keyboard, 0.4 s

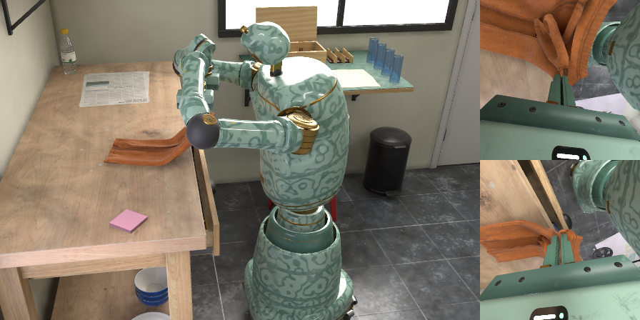R -118 707 1611, 0 100 -9, 100 -1 -4, 6. L -130 706 1471, 1 100 9, 100 -1 -4, 2. Base. Camera 1737, 1 49 87, 100 -1 0

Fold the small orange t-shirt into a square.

R> a28 r15 w3 z2 L> a28 r15 w3 x2
